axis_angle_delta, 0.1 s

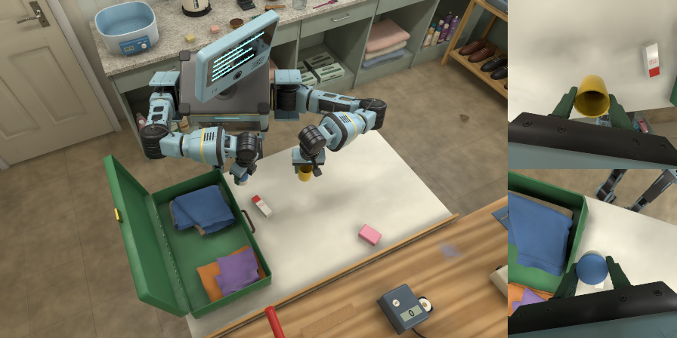R 410 65 160, -10 -13 -99, -82 57 1, 49. L 388 303 171, -12 -1 -99, 1 -100 1, 54. Base. Camera 1149 151 1240, -58 -3 -81, -1 100 -3

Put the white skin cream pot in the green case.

right position: -0.1 0.1 0.1; rotation: -0.92 0.19 -0.35 0.2; gripper: 4.4
left position: -0.1 0.1 0.0; rotation: -0.89 -0.43 0.15 0.1; gripper: 5.0
base: 0.1 -0.3 -1.0
